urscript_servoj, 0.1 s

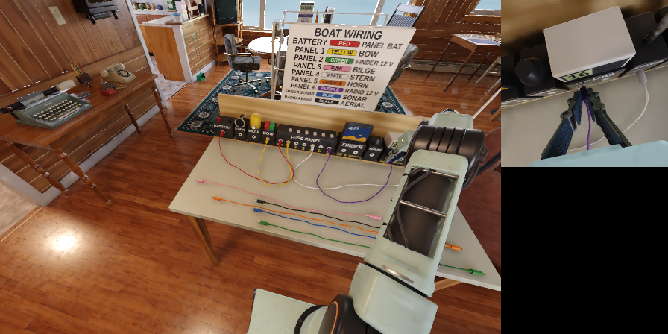R joints 20 63 -18 48 34 51 -43, 742 -314 70, 41 -1 -91, -1 -100 0, 13. Torso joints 300. Base. Camera -3 155 637, 68 17 -71, 24 -97 0
servoj([0.3543, 1.0984, -0.3189, 0.8443, 0.5985, 0.8985, -0.7478])
rq_move(231)
set_torso([0.300])
set_base([0.000, 0.000, 0.0000])

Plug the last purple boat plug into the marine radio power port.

servoj([0.3578, 1.1439, -0.3227, 0.7532, 0.5954, 0.9269, -0.7153])
rq_move(240)
set_base([0.000, 0.000, -0.0002])
